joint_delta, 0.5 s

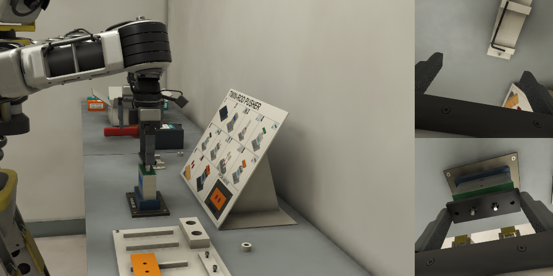R joints 105 29 -105 117 -81 77 -94, 355 -72 133, 0 0 -100, -1 -100 0, 95. L joints 105 63 -105 118 -85 85 -36, 383 256 142, 0 0 -100, 100 0 0, 110. Torso joints 433. Base. Camera 193 -1206 436, 26 94 -22, 97 -26 3

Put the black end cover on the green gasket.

R485498490500481490499495 B500500500
